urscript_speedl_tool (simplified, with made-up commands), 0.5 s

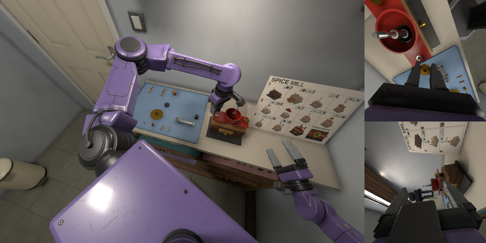R 394 483 174, -14 0 99, 0 100 0, 94. L 168 495 378, -1 100 0, -84 -1 -54, 26. Base. Head 40 58. Camera 661, 0 85 53, 100 0 0

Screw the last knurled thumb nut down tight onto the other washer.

right: speedl(in_tool([0.000, 0.000, 0.000, 0.00, 0.00, 0.00]), a=5)
right: rq_move(0)
left: speedl(in_tool([0.011, -0.017, 0.014, 0.00, 0.00, -0.15]), a=5)
left: rq_move(254)
set_base([0.000, 0.000, 0.000])
set_head([0.00, 0.00])
